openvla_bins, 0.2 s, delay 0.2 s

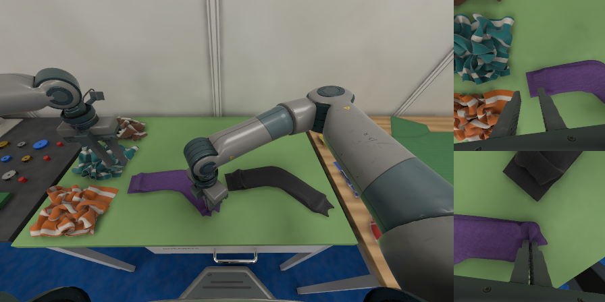R -57 186 577, 0 67 74, 69 54 -48, 4. L -368 35 561, 0 66 75, 99 -8 7, 34. Base. Head 0 48. Camera 1370, 0 -67 -75

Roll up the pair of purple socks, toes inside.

129 128 127 128 128 128 32 128 128 128 128 128 128 68 128 128 128 128 128
